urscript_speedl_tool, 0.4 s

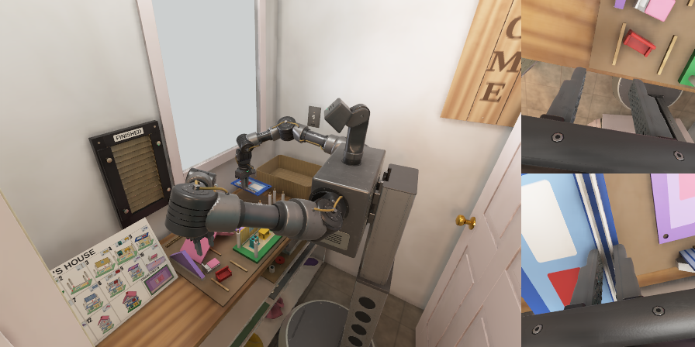R -99 773 1262, 0 100 0, -64 0 -77, 13. L -212 683 684, 0 100 0, 59 -1 80, 46. Base. Camera 924, -1 48 88, 100 1 0

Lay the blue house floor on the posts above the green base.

speedl(in_tool([0.083, 0.070, -0.069, 0.00, 0.00, 0.69]), a=5) # right
rq_move(240) # right
speedl(in_tool([0.000, 0.000, 0.000, 0.00, 0.00, 0.00]), a=5) # left
rq_move(148) # left
set_base([0.000, 0.000, 0.000])
